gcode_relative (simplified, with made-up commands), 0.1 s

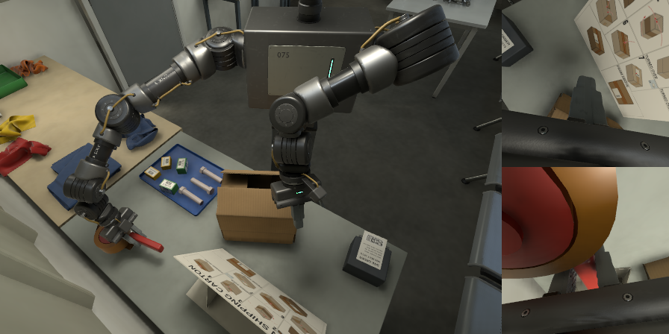R 549 -519 83, 12 46 -88, -97 26 0, 22. L 548 10 336, 38 15 -91, 38 -93 0, 0. Base. Camera 863 -43 941, -62 -12 -78, -14 99 -4

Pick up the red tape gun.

T1 G91 G1 X0.8 Y0.5 Z0.7 A0.0 B0.0 C0.0 S0.0
